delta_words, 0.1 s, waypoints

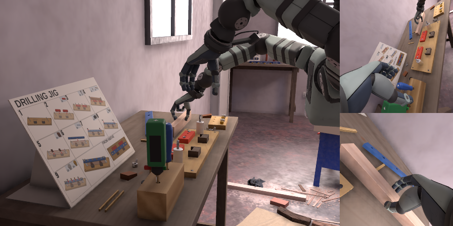R 49 387 1524, -4 100 1, -96 -4 27, 35, tips 13 16 104, 20 63 105, 5 63 105, -8 34 55. L 81 146 871, 0 100 0, 69 0 -73, 66, tips 13 0 105, 17 -79 105, 3 -79 105, -11 -79 102. Base. Camera 432, 0 23 97, 100 0 0

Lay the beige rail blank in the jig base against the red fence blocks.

R down 5 tipaway 0 close 27t501515497i499490498m500490498r500500499 L near 1t501500499i500500500m500500500r500500500 B500500500
